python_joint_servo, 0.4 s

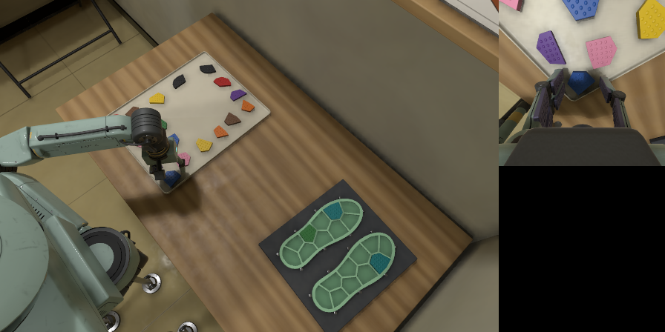R joints -109 108 72 137 -115 -88 -86, 473 175 46, 0 0 -100, 82 -57 0, 61. Torso joints 568. Base. Camera 393 -278 962, 27 30 -91, 75 -66 0
arm.servo_j([-1.902, 1.884, 1.264, 2.395, -2.008, -1.541, -1.503])
arm.gripper.move(0.061)
torso.move(0.568)
base.move(0.000, 0.000, 0.000)

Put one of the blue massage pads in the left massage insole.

arm.servo_j([-1.906, 1.867, 1.301, 2.429, -1.969, -1.518, -1.528])
